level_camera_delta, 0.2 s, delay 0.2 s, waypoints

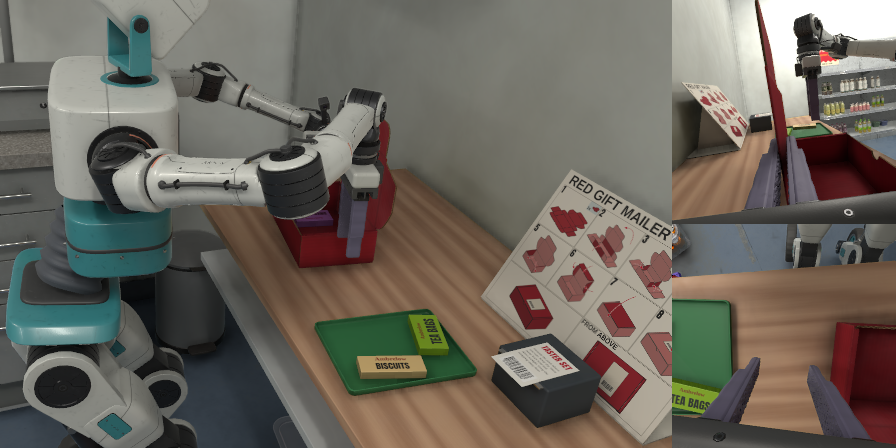R 87 633 1176, 0 100 1, -22 -1 98, 63. L 89 614 1489, 29 0 -96, -96 -3 -29, 8. Base. Camera 748, 5 45 89, 100 -10 0

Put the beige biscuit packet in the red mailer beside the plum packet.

R535505395499505501503 L500500500501500501492 B500500500
